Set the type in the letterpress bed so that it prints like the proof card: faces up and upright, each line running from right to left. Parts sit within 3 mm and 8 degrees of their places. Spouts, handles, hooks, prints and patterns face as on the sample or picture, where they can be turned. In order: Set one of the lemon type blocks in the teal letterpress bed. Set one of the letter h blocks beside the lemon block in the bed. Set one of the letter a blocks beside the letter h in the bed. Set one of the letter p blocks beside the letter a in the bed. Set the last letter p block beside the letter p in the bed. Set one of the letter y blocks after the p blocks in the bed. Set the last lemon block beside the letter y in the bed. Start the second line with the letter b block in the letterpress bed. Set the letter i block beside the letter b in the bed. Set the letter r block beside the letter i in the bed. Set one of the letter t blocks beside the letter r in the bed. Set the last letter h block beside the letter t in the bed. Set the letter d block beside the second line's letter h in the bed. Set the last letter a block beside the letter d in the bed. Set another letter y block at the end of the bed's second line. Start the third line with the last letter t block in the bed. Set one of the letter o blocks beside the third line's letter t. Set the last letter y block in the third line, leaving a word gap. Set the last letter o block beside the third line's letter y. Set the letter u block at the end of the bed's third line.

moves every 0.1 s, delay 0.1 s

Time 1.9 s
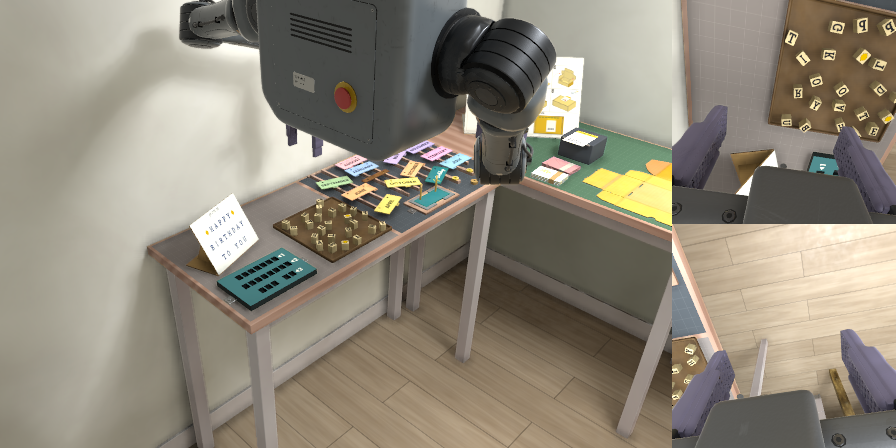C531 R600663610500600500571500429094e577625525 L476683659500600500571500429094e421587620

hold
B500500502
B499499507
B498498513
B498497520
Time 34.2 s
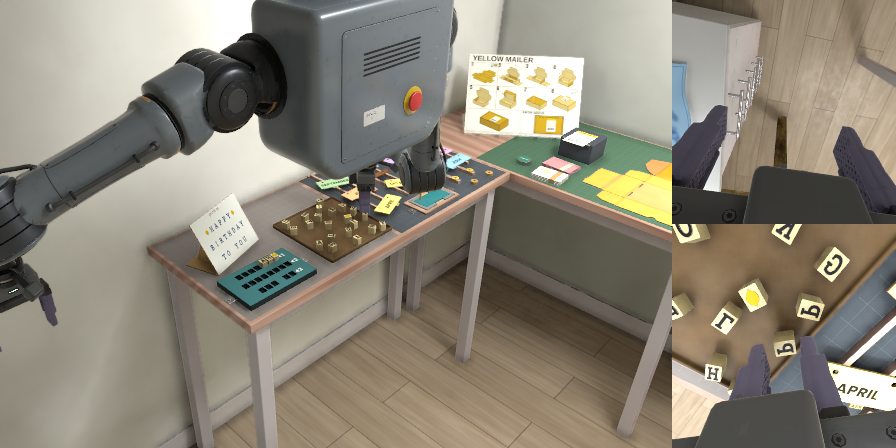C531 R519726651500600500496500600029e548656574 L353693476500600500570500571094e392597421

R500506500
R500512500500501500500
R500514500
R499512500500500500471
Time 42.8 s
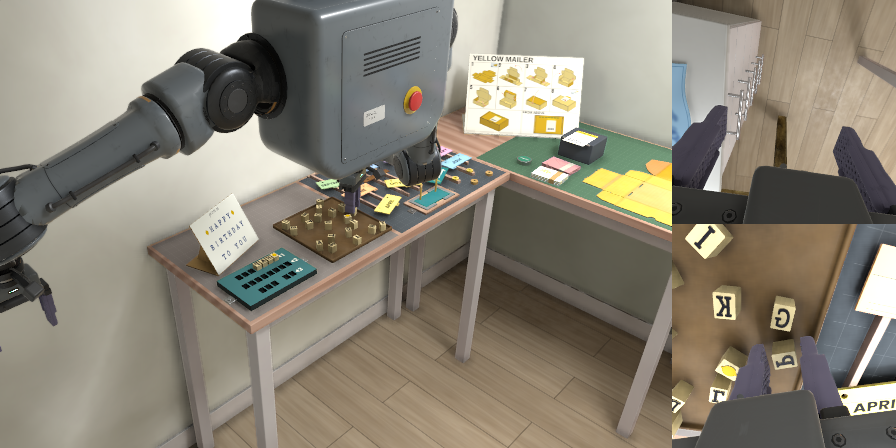C531 R510732658500600499538501592029e546655582 L353693476500600500570500571094e392597421

R500500500
hold
hold
R500499500
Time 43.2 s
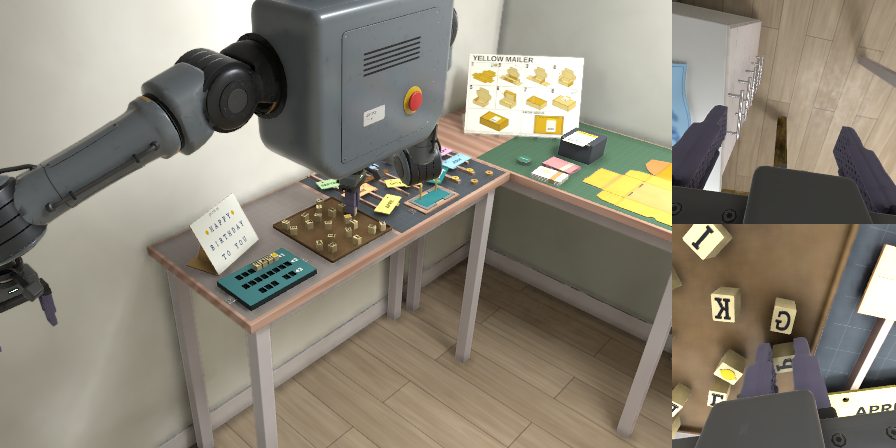C531 R510732658500600500538500592018e546655582 L353693476500600500570500571094e392597421

R500494500
R500487500
R498481499
R496479496500499500500
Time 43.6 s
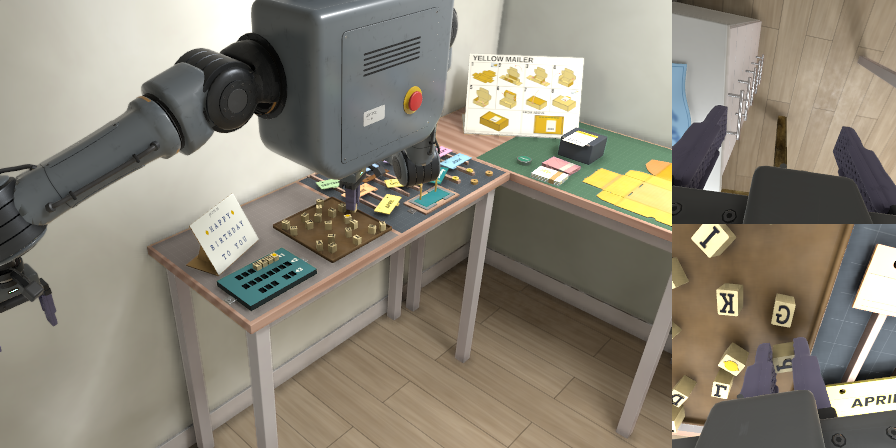C531 R510726657500600500538500593018e544655580 L353694476500600500570500571094e392597421

R489484487500494500500
R480491477500490499500
R470497466500485499500
R463499459500482500500
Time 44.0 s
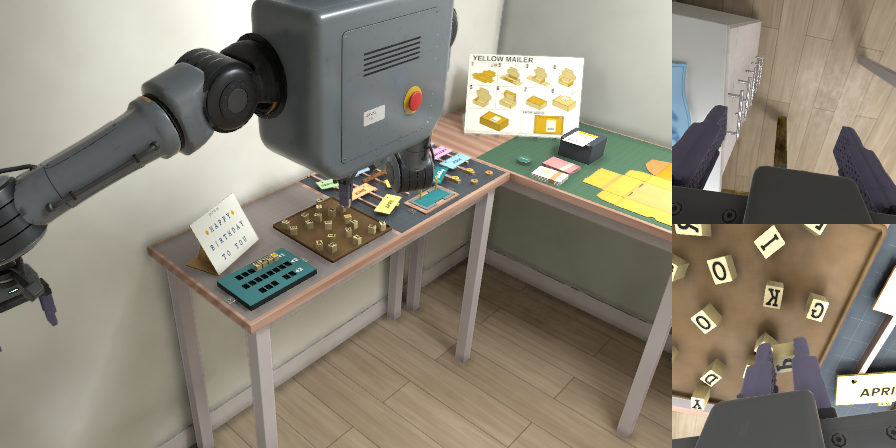C531 R502722648500600500524500597018e541657573 L353694476500600500570500571094e392597421

R461500455500481500500
R460500455499480500500
R460501455499480501500
R459501455500480501500
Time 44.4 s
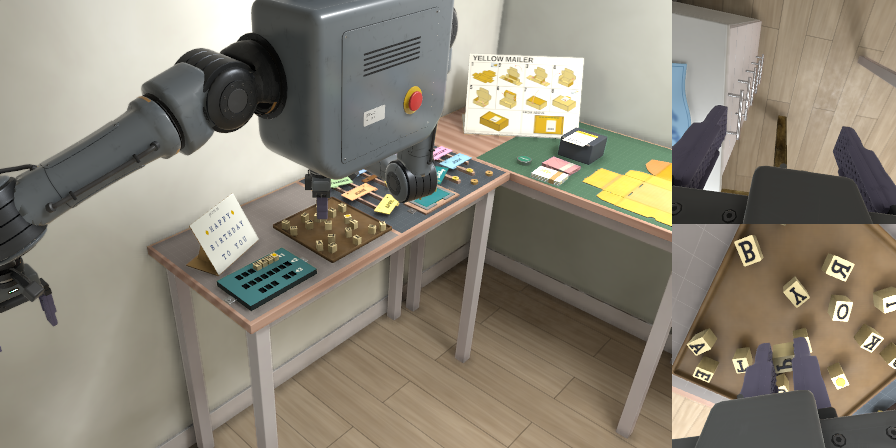C531 R484722628500600500494500600018e541657566 L353693476500600500570500571094e392597421

R460500455500480500500
R460500456499480500500
R459500455499480501500
R460500455500480501500
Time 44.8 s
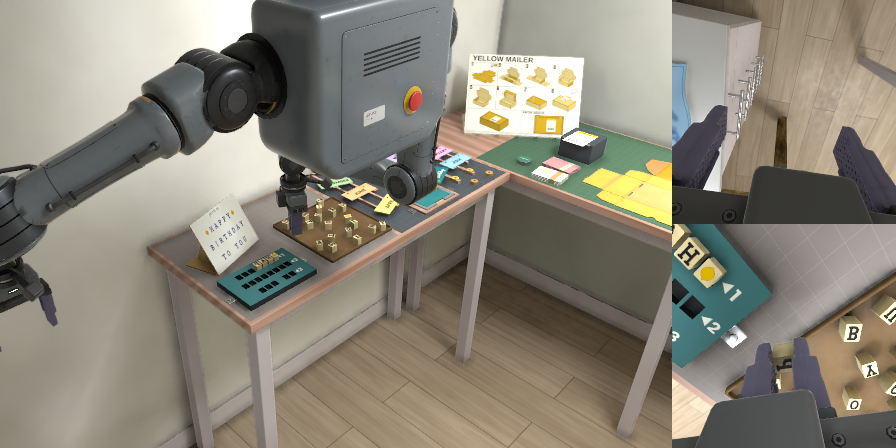C531 R467722607500600500464500593018e540657566 L353693476500600500570500571094e392597421

R461500456500480500500
R461500456499481500500
R463500459499482500500
R468502464500484500500
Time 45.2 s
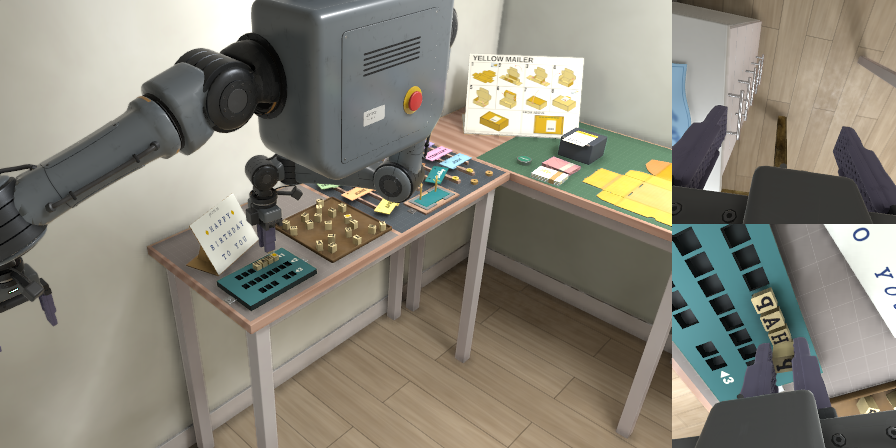C531 R450722588500600500438500579018e532656568 L353693476500600500570500571094e392597421

R478507476500489500500
R487511486499494501500
R495511495
R500509499500499500500
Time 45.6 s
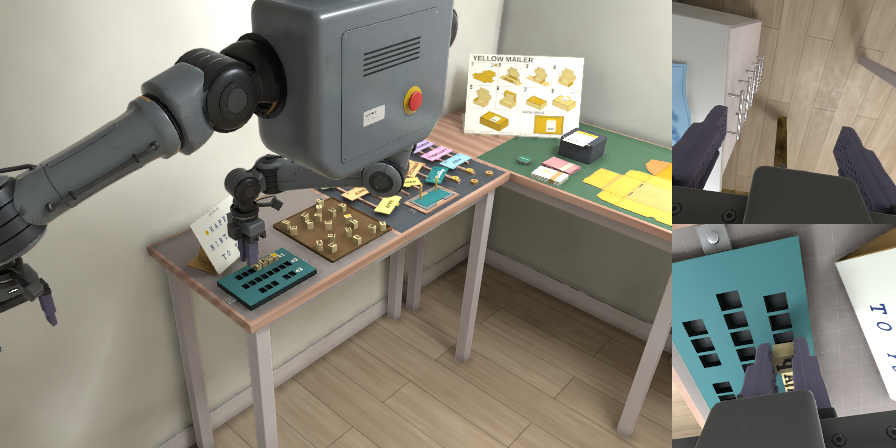C531 R443726580500600500430500571018e527655572 L353694476500600500570500571094e392597421

hold
R500501500
hold
hold
R500502500
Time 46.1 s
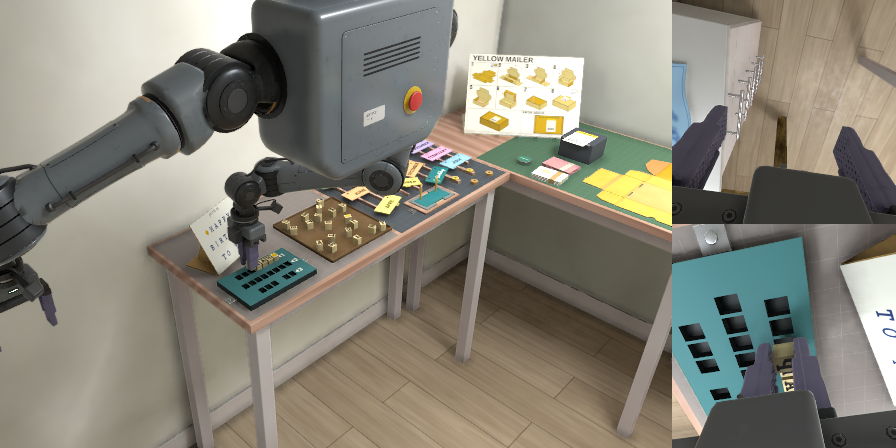C531 R443727580500600500429500571018e527655573 L353694476500600500570500571094e392597421

R500505500
R500506501
R500507501
R500508500
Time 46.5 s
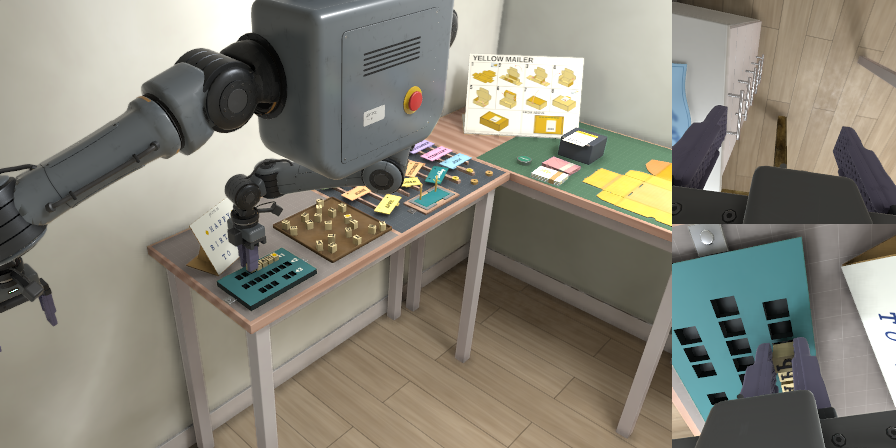C531 R443730581500600500429500571018e527655575 L353693476500600500570500571094e392597421

R500508500
hold
hold
R500500500
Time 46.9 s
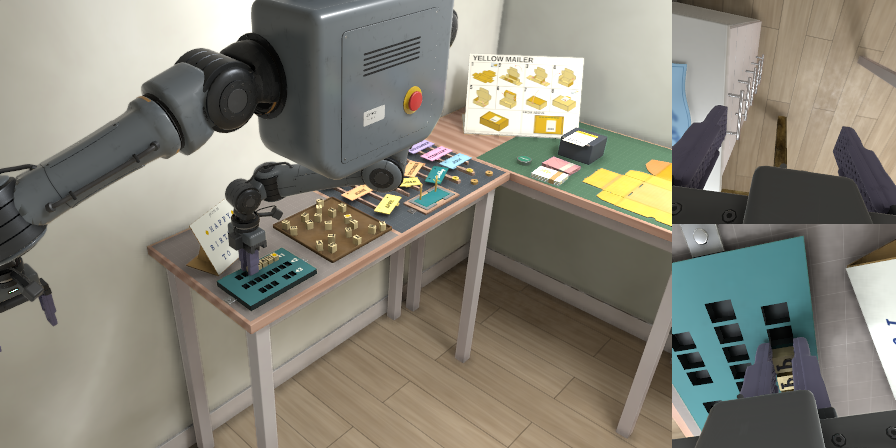C531 R443732581500600500429500571018e526655576 L353693476500600500570500571094e392597421

hold
R500500500500500500511
hold
R500500500
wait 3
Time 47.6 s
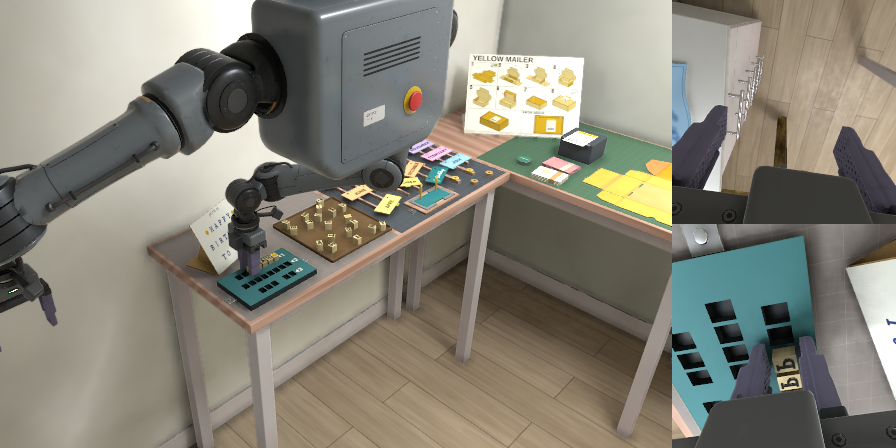C531 R443732581500600500429500571029e526655576 L353694476500600500570500571094e392597421

R500499500
R500494500
R500488500500501500500
R503484505500505500500
R508483512500512500500
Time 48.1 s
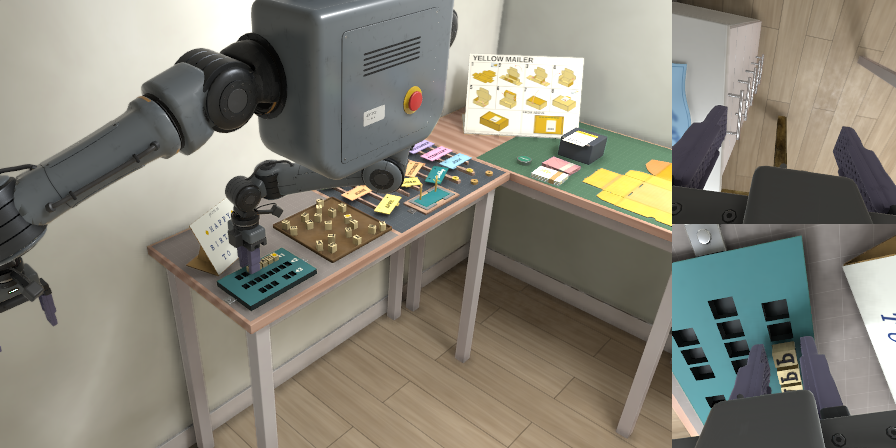C531 R444727582500600500432500573029e527655573 L353693476500600500570500571094e392597421

R516488525500523500500
R523495537500534500500
R529499546500542500500
R531500549500545500500
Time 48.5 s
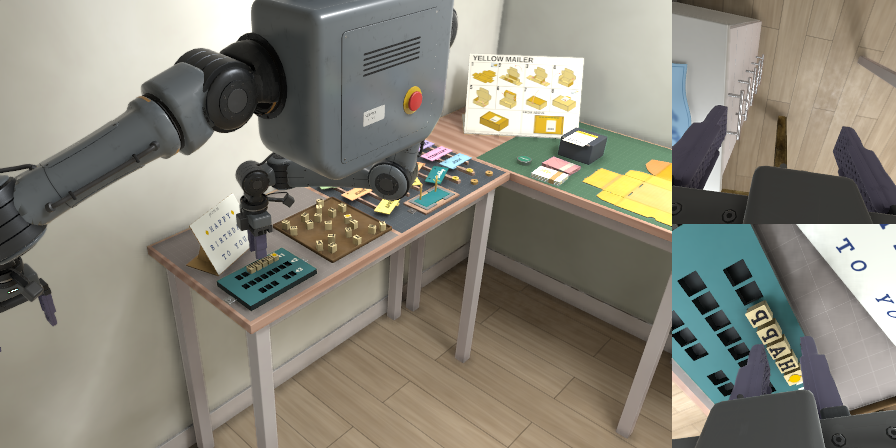C531 R453724597500600500474500596029e534657568 L353694476500600500570500571094e392597421

R532500551500547499500
R532500552500547499500
R532500551501547500500
R532500550501547500500
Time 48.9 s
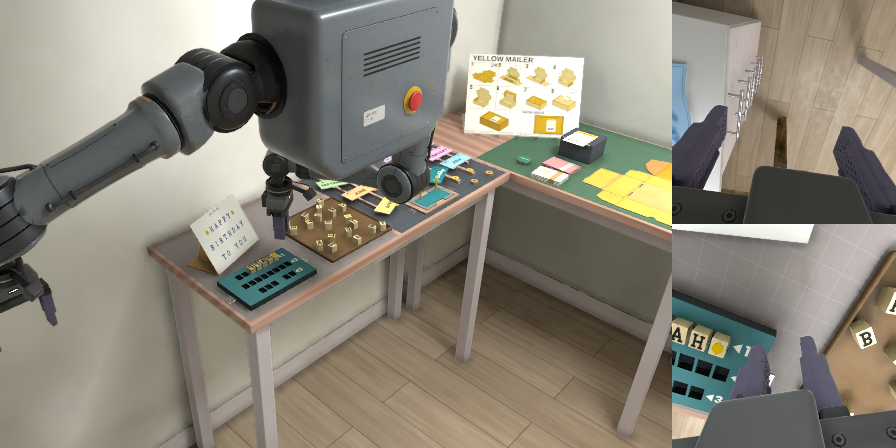C531 R465724617500600499535501594029e537657567 L353693476500600500570500571094e392597421

R529502547501543500500
R524504541501537500500
R516505529500526499500
R509504516500515499500
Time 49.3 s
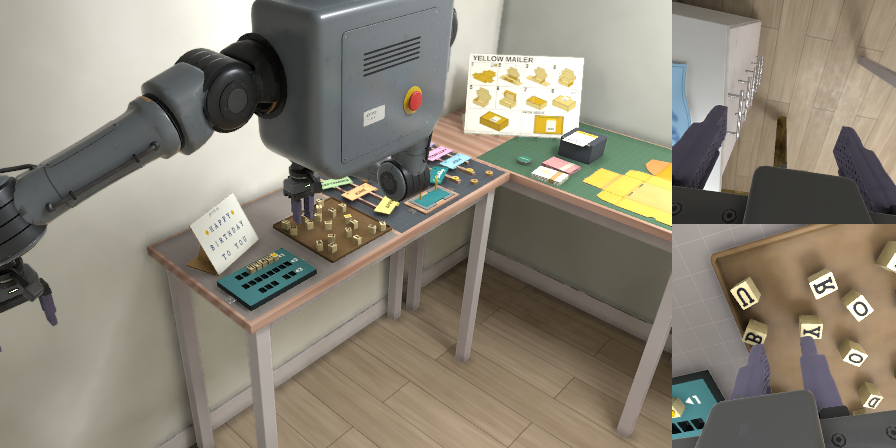C531 R478726637500600499585500553029e536657570 L353694476500600500570500571094e392597421

R503502507501506500500
hold
hold
R500500500
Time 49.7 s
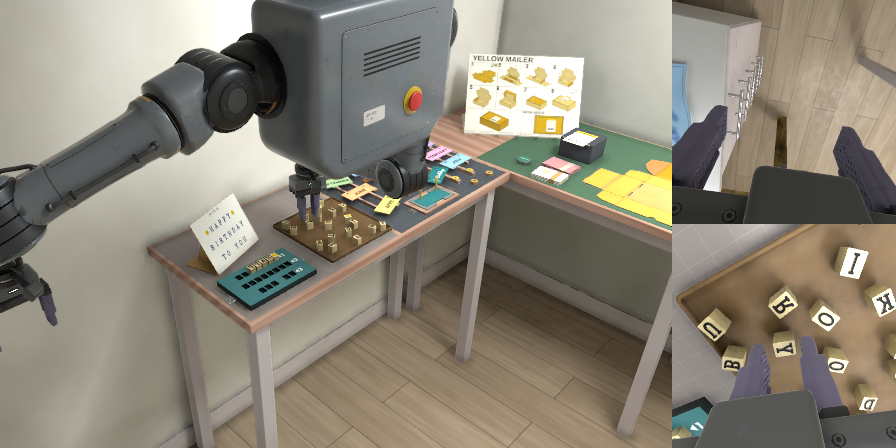C531 R479726638500600500587500548029e536657571 L353694476500600500570500571094e392597421

R500501500
R500507500
R500512500
R500513500
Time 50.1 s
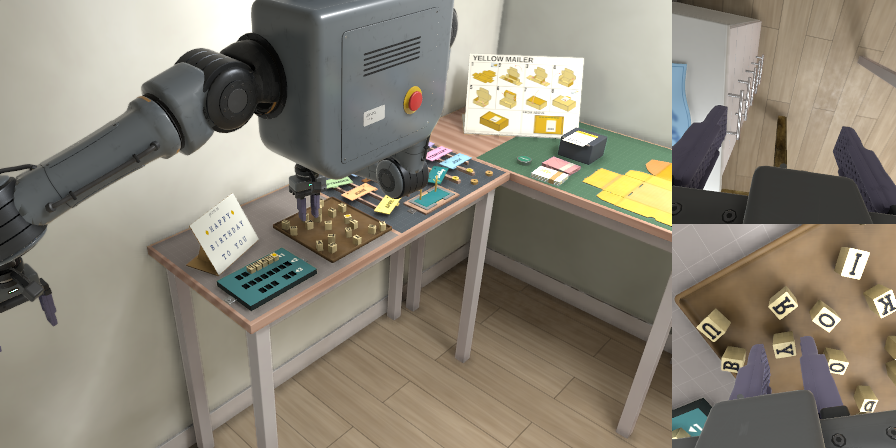C531 R479729639500600500587500549029e536657572 L353693476500600500570500571094e392597421

R500512500500500500471
R500507500
hold
hold
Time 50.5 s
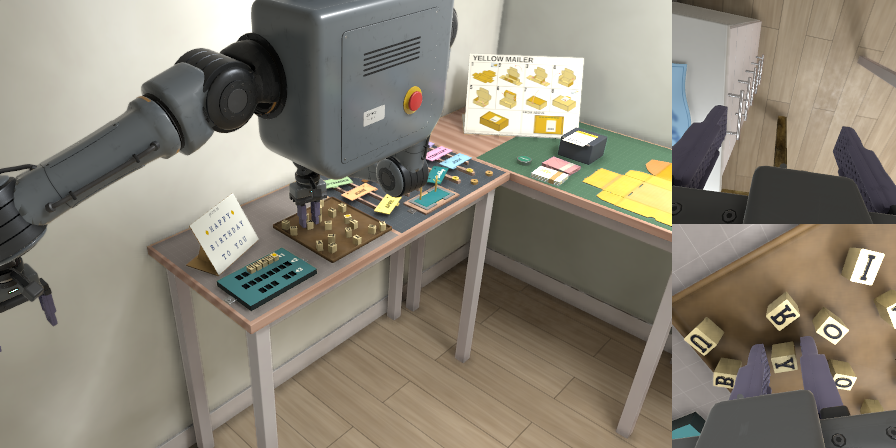C531 R479732639500600500587500549019e537656572 L353693476500600500570500571094e392597421

hold
hold
R499499500
R499494500
R499487500
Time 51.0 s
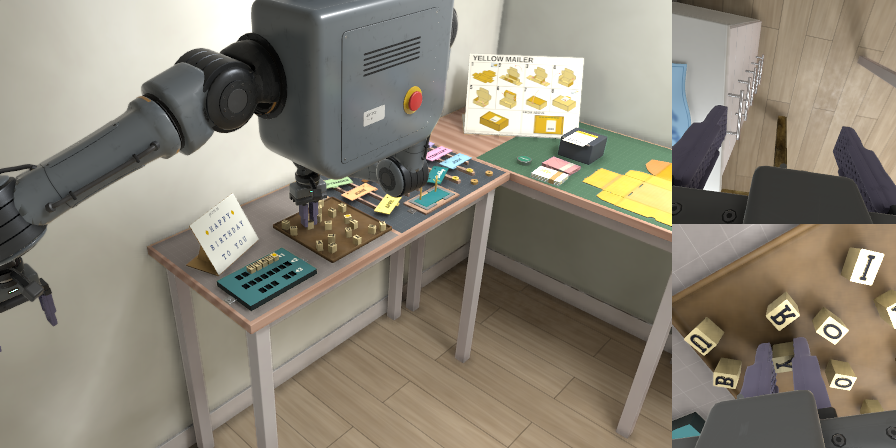C531 R479731639500600500587500549018e536656572 L353694476500600500570500571094e392597421

R499481498500499500500
R497479495500496500500
R491484486500488500500
R484491475500479500500
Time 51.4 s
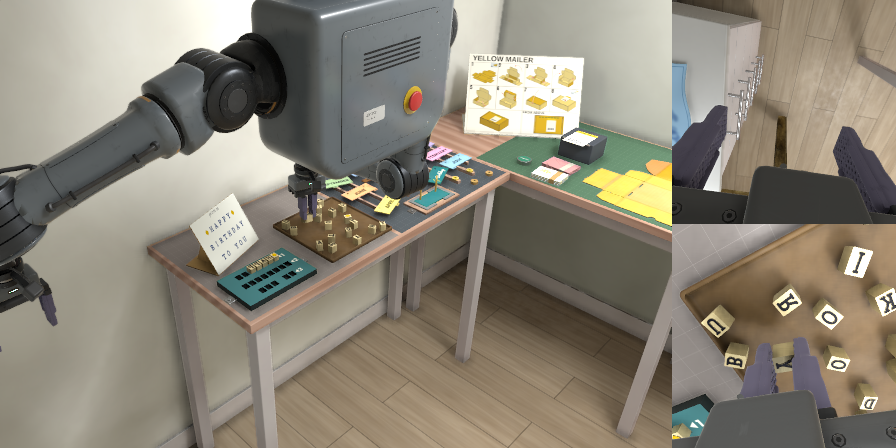C531 R478724637500600501585500553018e537657569 L353694476500600500570500571094e392597421

R477496463500469500500
R472499456499462500500
R469500453499458500500
R468500452500457500500
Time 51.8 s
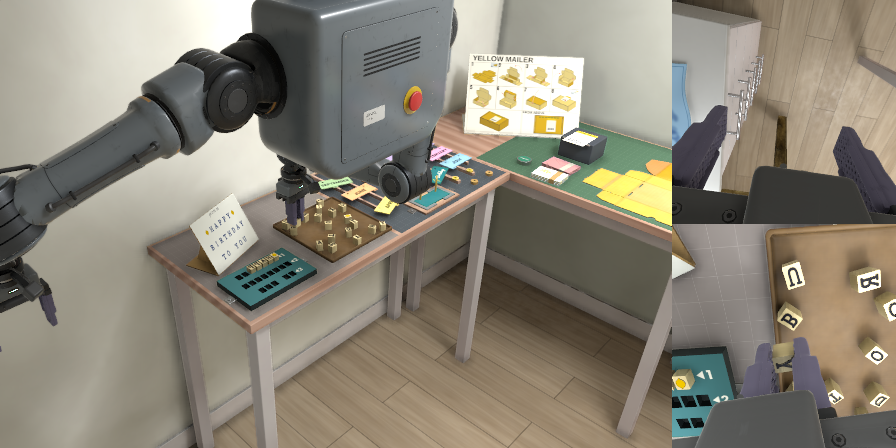C531 R467722620500600500549500587018e537657566 L353694476500600500570500571094e392597421

R468500451500458500500
R468501451499458500500
R468500451499458500500
R469500452499458500500e480497507
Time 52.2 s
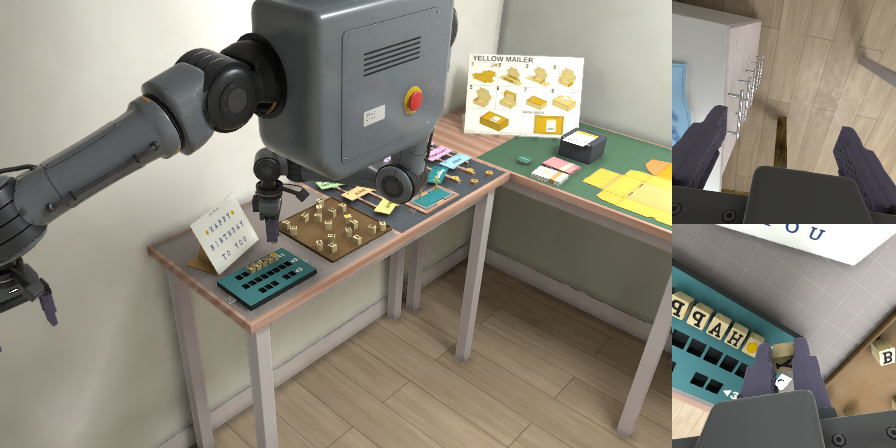C531 R451722595500600500477500597018e533657567 L353693476500600500570500571094e392597421

R471501456499461500500e478496509
R474502462499467500500e478496507
R482506473499477500500
R490510485500486501500
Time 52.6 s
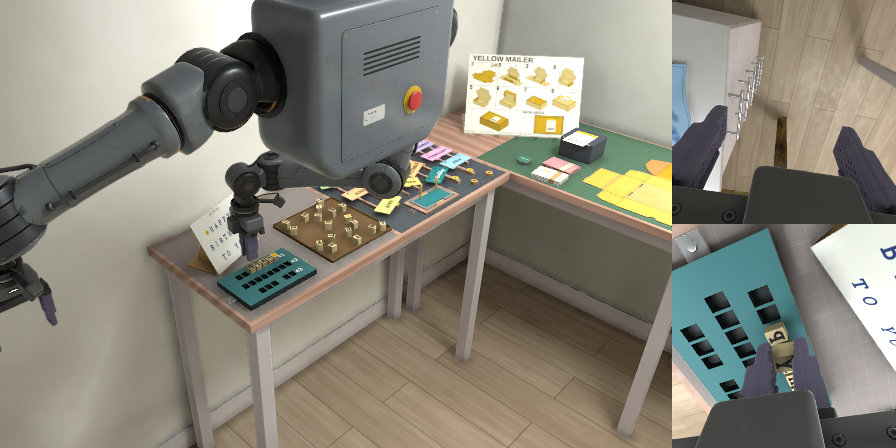C531 R441723578500600500433500575018e524655571 L353693476500600500570500571094e392597421

R497511494500494501500
R500509499
R500505500
hold
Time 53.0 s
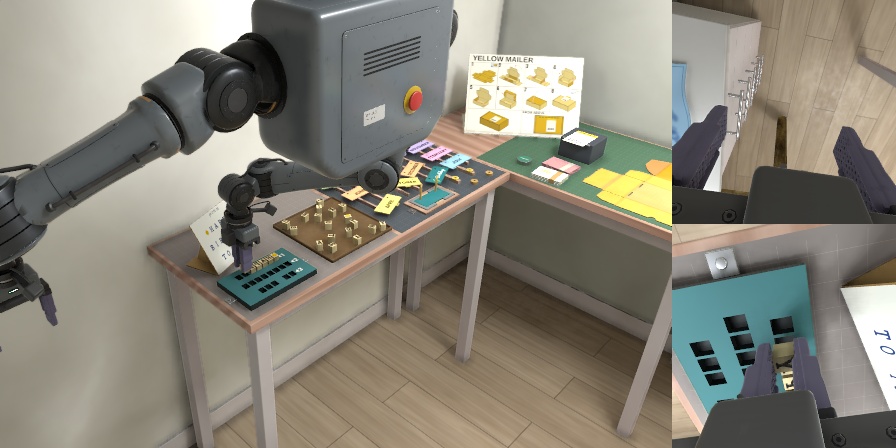C531 R440727577500600500429500571018e524654574 L353693476500600500570500571094e392597421

hold
R500502501
R500505501
R500506501
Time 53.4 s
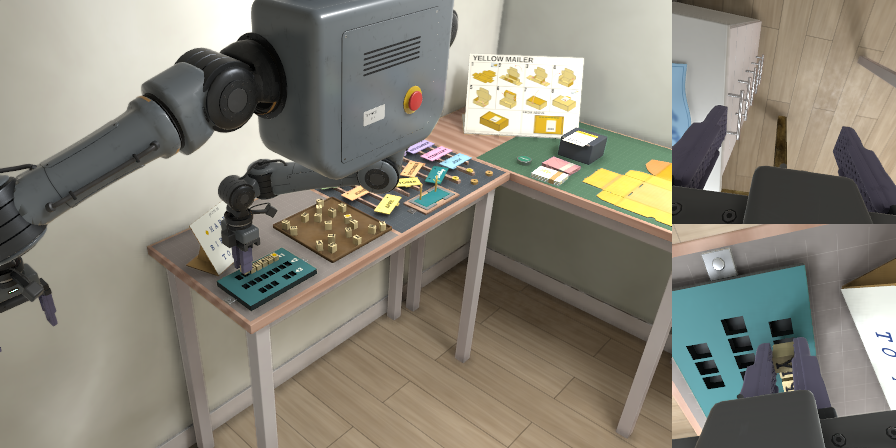C531 R440728577500600500429500571018e524654575 L353694476500600500570500571094e392597421

R500507500
R500508500
R500507500
R500504500
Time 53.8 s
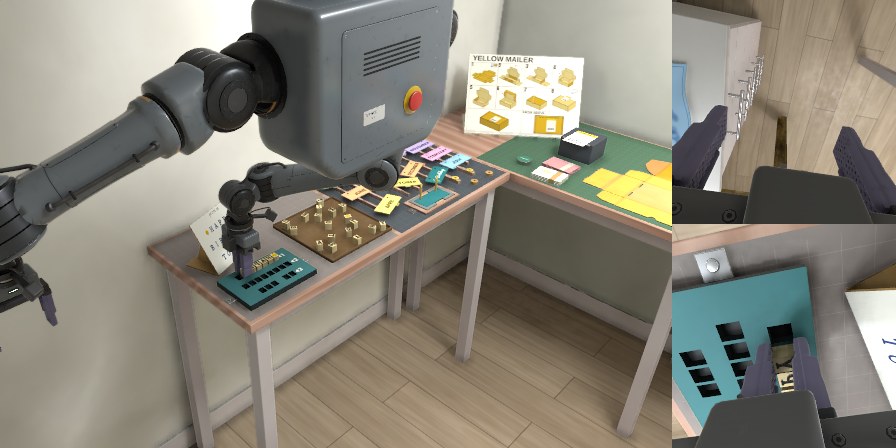C531 R440732577500600500430500571018e523654576 L353694476500600500570500571094e392597421

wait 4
R500501499
hold
hold
R500500499500500500511
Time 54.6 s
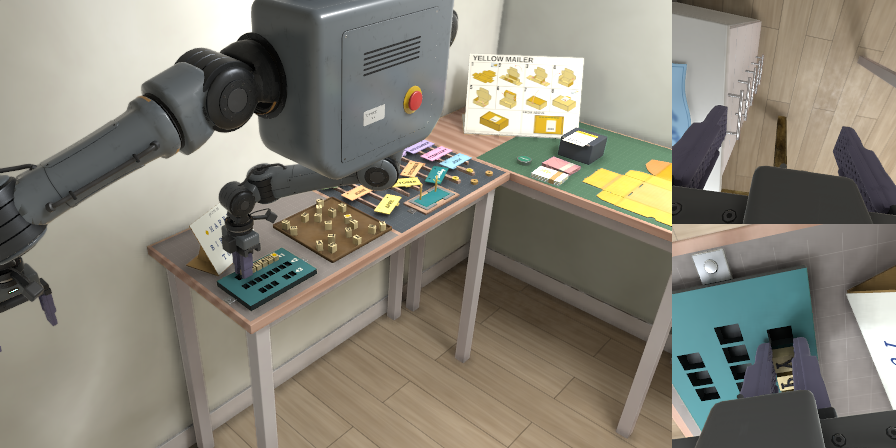C531 R440732577500600500430500571018e523654576 L353694476500600500570500571094e392597421

hold
hold
hold
hold
R500494500
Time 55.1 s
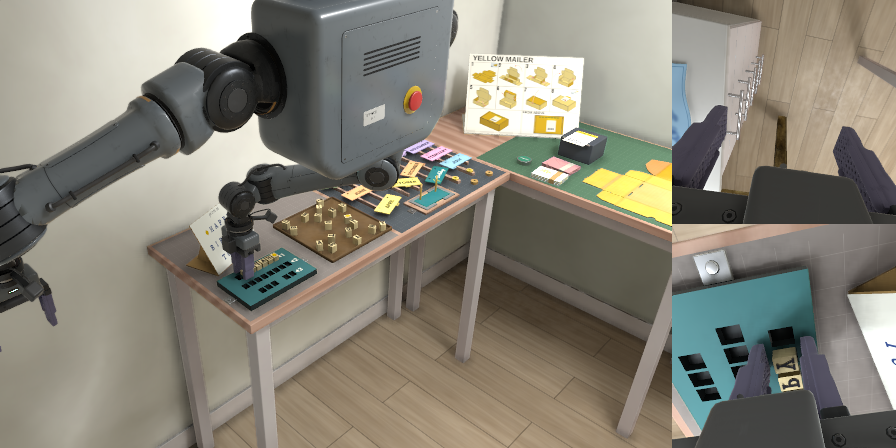C531 R440732577500600500430500571029e523654576 L353694476500600500570500571094e392597421

R501488501
R504484504500504500500
R510483511500509500500
R522488522500518499500
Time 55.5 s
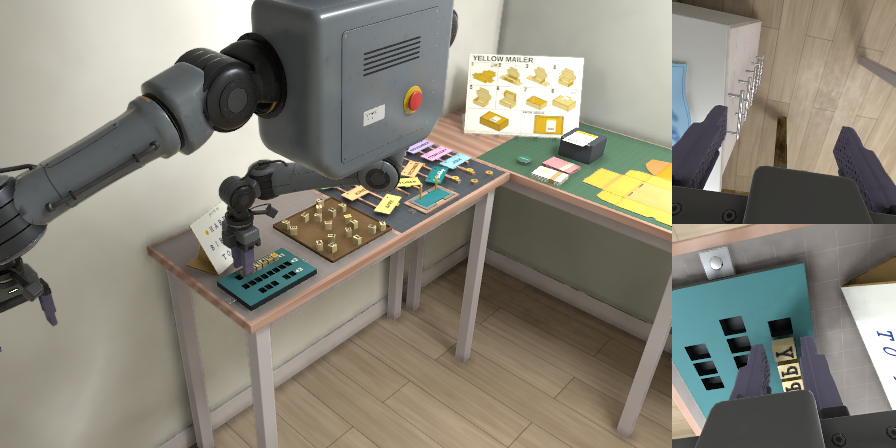C531 R441726578499600500433499574029e526655572 L353693476500600500570500571094e392597421

R532495532500527499500
R539499539500533500500
R542500543500536500500
R543500544500537500500
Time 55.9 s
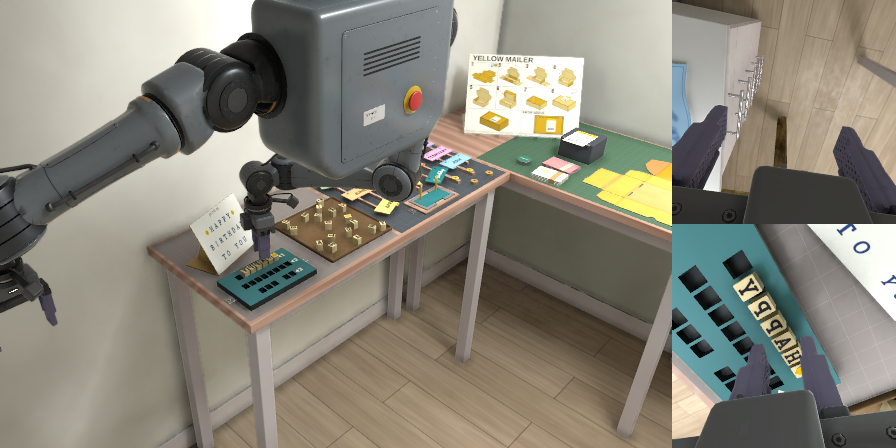C531 R455724593500600500469500595029e538657566 L353693476500600500570500571094e392597421

R543500544500537500500
R543500544500538500500
R543500544501538499500
R542500544501537499500
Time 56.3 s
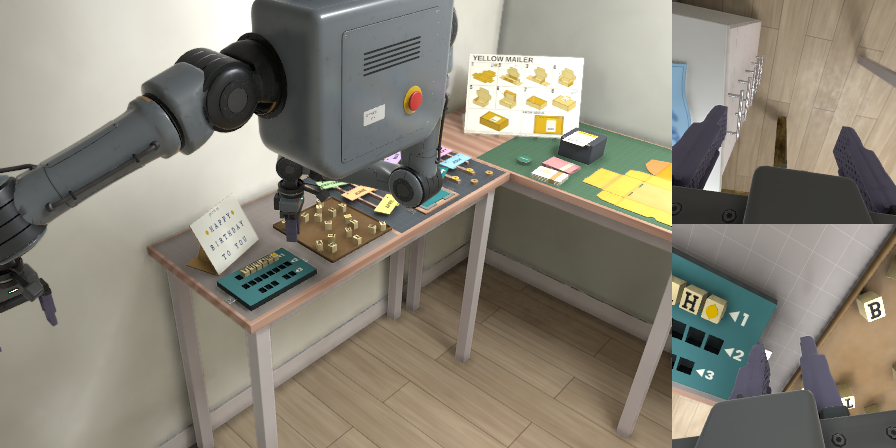C531 R477724615500600500534500594029e544657561 L353694476500600500570500571094e392597421

R542500544501537500500
R543500544500537500500
R542501543500537500500
R537502540501534500500
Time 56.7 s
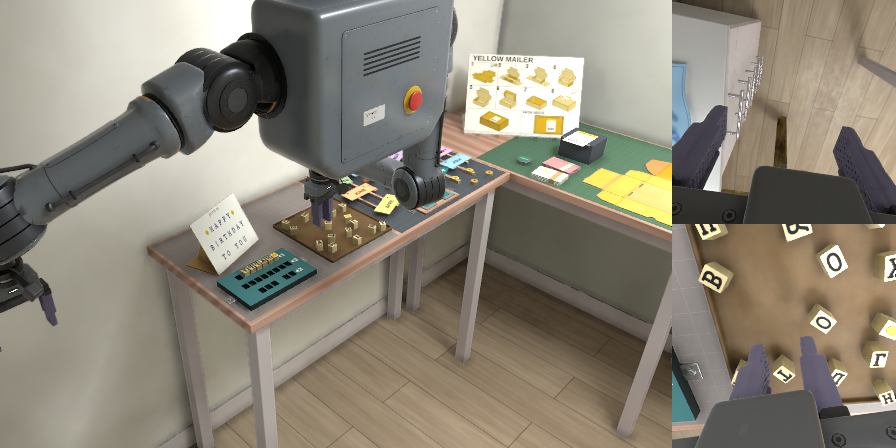C531 R494724632499600499575501567029e543657560 L353694476500600500570500571094e392596421

R533504535501529499500
R523505525500520499500
R512504514500511500500
R504502505
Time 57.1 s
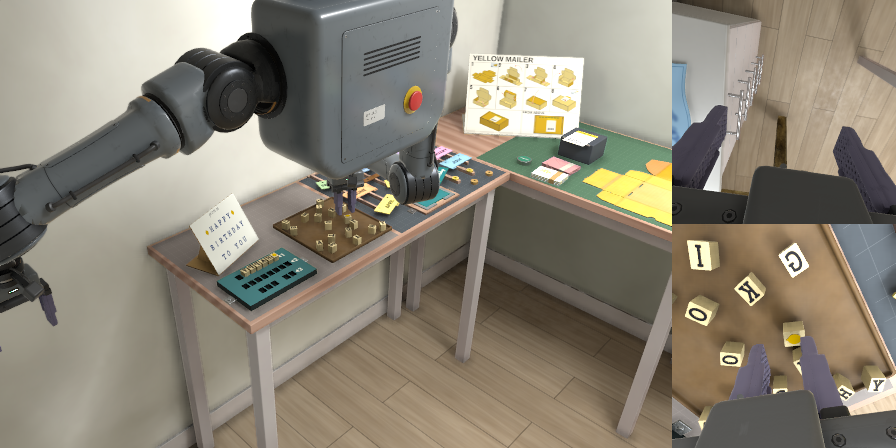C531 R506726646500600500595500533029e542657565 L353694476500600500570500571094e392596421

R501501501501501500500
hold
hold
R500507500
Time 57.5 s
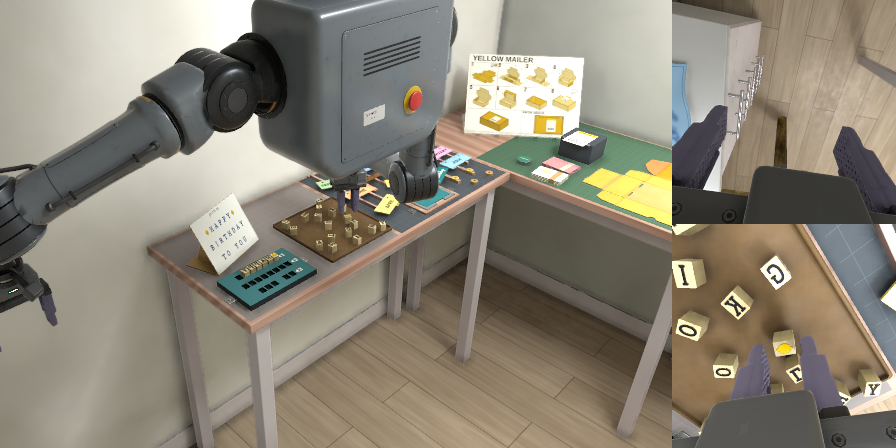C531 R507726647500600500595500532029e542657565 L353694476500600500570500571094e392597421

R500513500
R500513500
R500511500500500500471
R500507500
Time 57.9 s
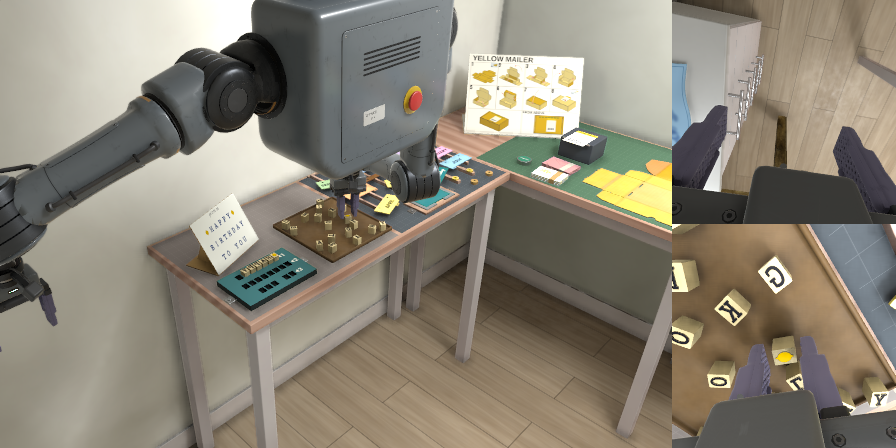C531 R507732647500600500595500532029e543657567 L353693476500600500570500571094e392597421

hold
hold
hold
hold
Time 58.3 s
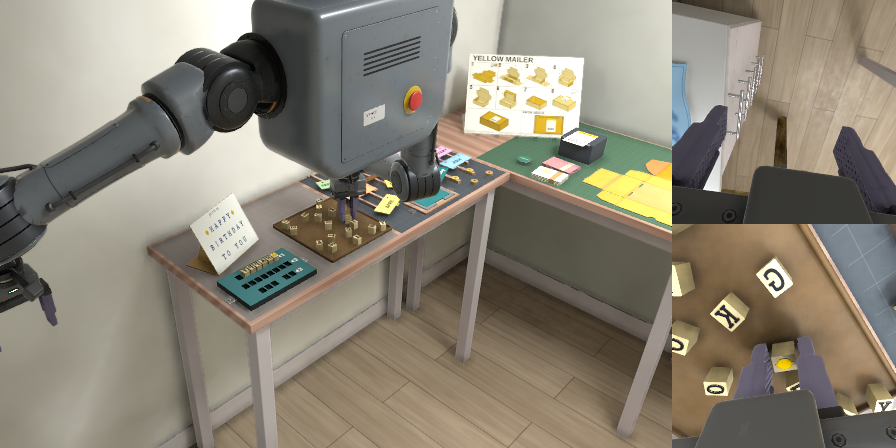C531 R507732647500600500595500532018e543657567 L353693476500600500570500571094e392597421

R500499500
R499494500
R499487500
R499481499500499500500
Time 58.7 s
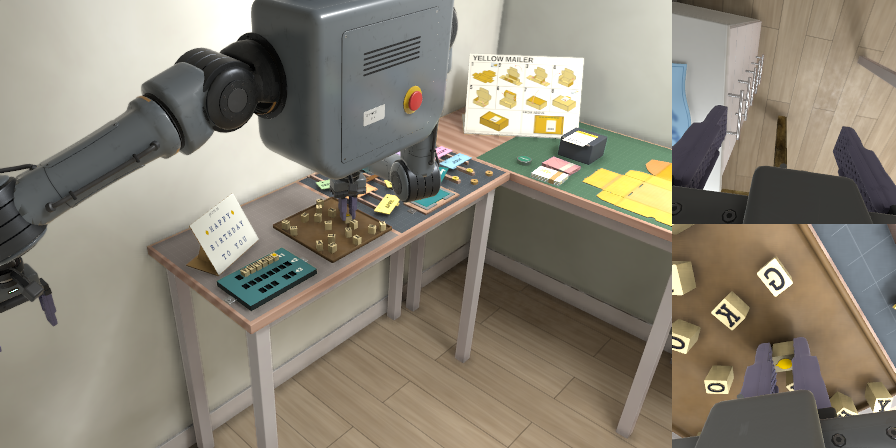C531 R507730646500600500595500532018e543657566 L353694476500600500570500571094e392597421

R497479496500497499500
R488484487499490499500
R478491478499482500500
R469497468500475500500
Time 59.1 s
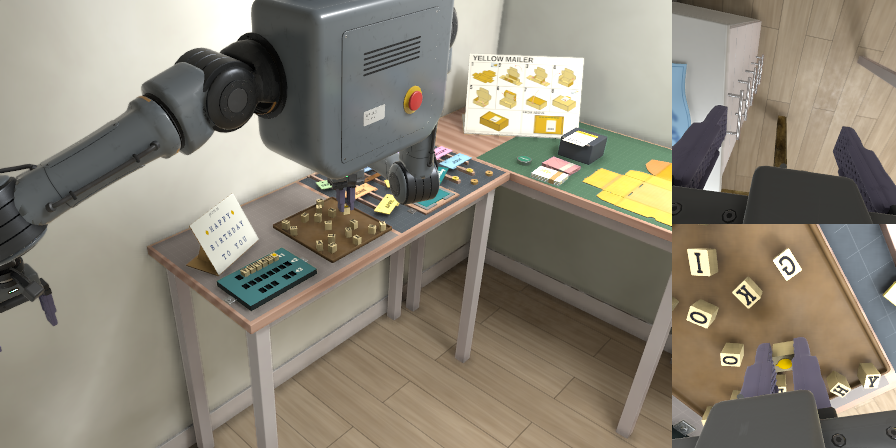C531 R503723642500600500591500542018e542657562 L353694476500600500570500571094e392597421

R462499462500469500500
R459500458500466500500
R458500458499466501500
R458501457499466501500
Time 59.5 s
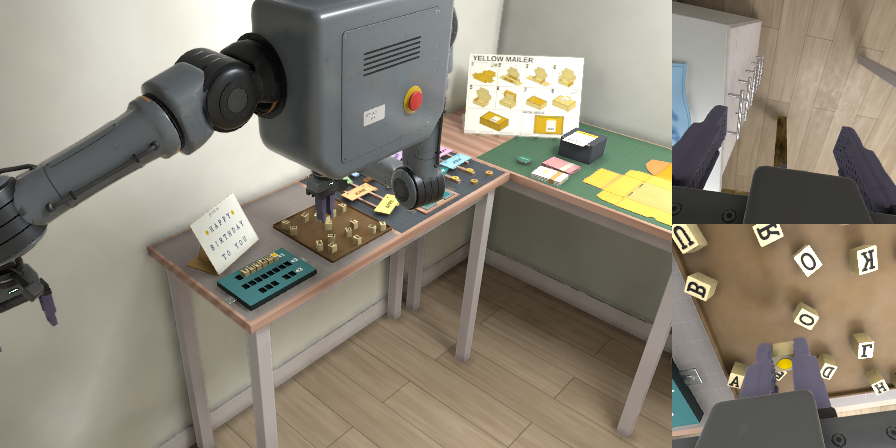C531 R486722625501600501561499579018e545657559 L353693476500600500570500571094e392597421

R457500457500465501500
R458500458500465500500
R458500458499466500500
R457500458499466500500
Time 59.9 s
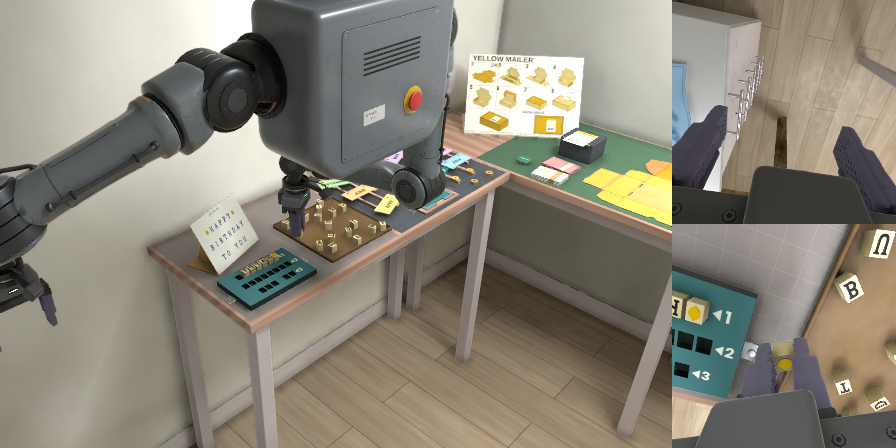C531 R466722604500600500506500600018e542657563 L353694476500600500570500571094e392597421

R457500457499465500500
R458500458500466500500
R459500458500467501500e469497513
R462500461499469501500e467495511
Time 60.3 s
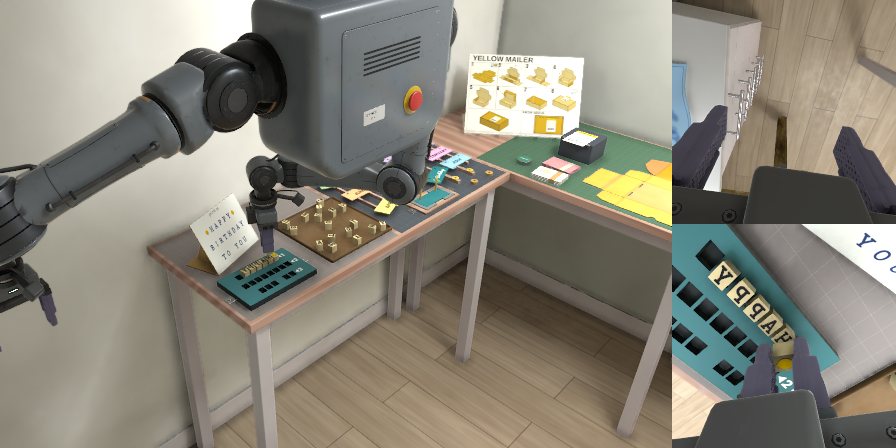C531 R450722587500600501461499592018e531656568 L353694476500600500570500571094e392597421

R467501467499473500500
R476506476499481500500
R487511487500489500500
R495511495500495500500
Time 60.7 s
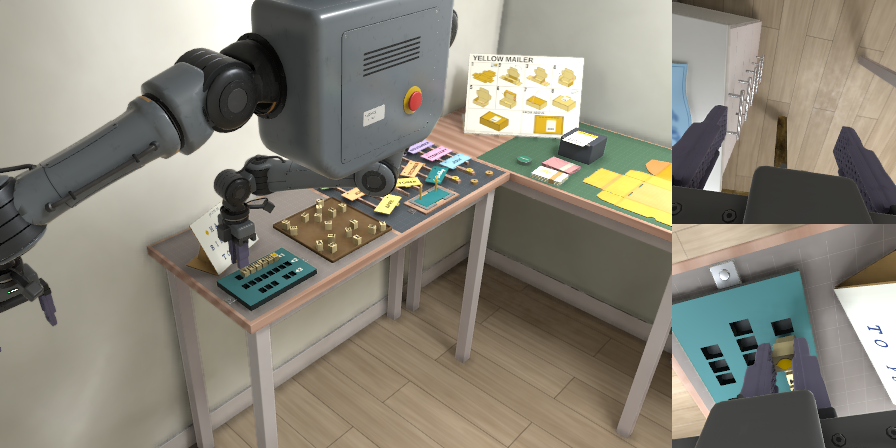C531 R437724574500600500431500573018e520654572 L353693476500600500570500571094e392597421

R499509499
R500505501
hold
hold
